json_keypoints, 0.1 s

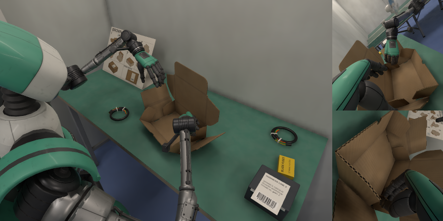R 559 -94 59, 60 -11 -79, 10 99 -6, 0, tips 18 39 124, 20 53 125, 4 51 125, -11 39 116, -28 50 109. L 520 161 198, 2 -24 -97, -12 96 -24, 96, tips 15 12 123, 21 -106 124, 4 -103 126, -13 -102 122, -29 -100 104. Base. Camera 150 -533 668, 42 65 -63, 82 -57 -5
{"right": {"points": [487.7, -80.5, 154.5, 558.4, -103.6, 59.8, 560.4, -83.8, 58.5], "thumb": [18.0, 39.1, 123.8], "index": [20.4, 52.8, 125.0], "middle": [4.1, 50.6, 125.1], "ring": [-10.6, 38.8, 116.2], "little": [-27.7, 49.8, 109.4]}, "left": {"points": [517.5, 189.0, 314.3, 513.2, 216.6, 184.0, 526.7, 104.7, 211.5], "thumb": [14.6, 11.9, 123.1], "index": [21.1, -105.6, 124.3], "middle": [4.0, -103.1, 125.6], "ring": [-12.5, -102.5, 122.4], "little": [-29.1, -99.9, 104.4]}, "base": [0.0, 0.0, 0.000]}

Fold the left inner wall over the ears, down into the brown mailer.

{"right": {"points": [491.3, -82.0, 146.7, 559.4, -105.2, 50.1, 561.4, -85.4, 48.8], "thumb": [17.4, 54.0, 117.6], "index": [20.7, 45.5, 121.6], "middle": [4.6, 46.4, 122.8], "ring": [-12.7, 48.4, 122.0], "little": [-27.5, 50.5, 109.3]}, "left": {"points": [516.6, 197.2, 312.3, 511.2, 224.2, 181.9, 527.3, 112.7, 209.8], "thumb": [14.6, 7.9, 124.1], "index": [21.1, -102.1, 125.3], "middle": [4.0, -99.7, 125.1], "ring": [-12.6, -100.8, 121.4], "little": [-27.7, -100.8, 104.2]}}
